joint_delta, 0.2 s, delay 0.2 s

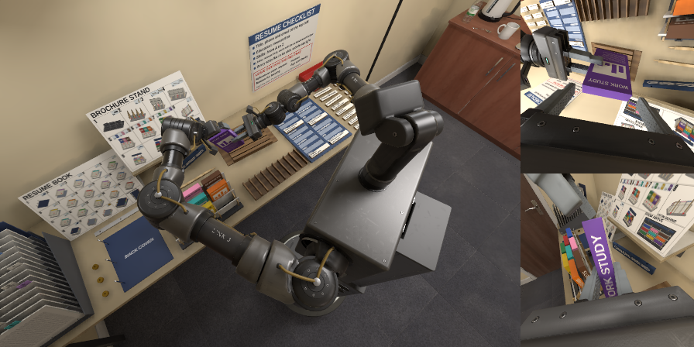R joints 74 50 -102 113 -3 -19 -106, 590 -136 334, 61 67 -43, 76 -65 7, 24. L joints 96 10 -96 75 -49 15 127, 622 -66 409, 10 -61 -79, 61 67 -43, 110. Torso joints 921. Base. Camera 120 348 1184, 28 -40 -87, -85 -53 -3

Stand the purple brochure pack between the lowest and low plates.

R499501500502502498498476 L472468492461516489485500 B500500500
